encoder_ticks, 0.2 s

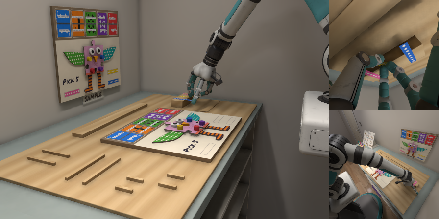R joints 38 33 101 32 30 -65, 592 -338 52, 42 0 -91, 91 1 42, 9, tips 0 -14 146, 113 -36 129, 7 9 147, -8 10 147, -113 -37 129. Torso joints 642. Base. Camera 174 867 336, 40 -88 -27, -91 -42 0
2486,2424,3198,2413,2386,1313,9,0,-14,146,113,-36,129,7,9,147,-8,10,147,-113,-37,129,642,0,0,2048

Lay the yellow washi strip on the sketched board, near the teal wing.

2487,2422,3200,2412,2387,1311,0,0,-8,146,113,-36,129,3,4,148,-3,4,147,-113,-36,129,642,0,0,2048
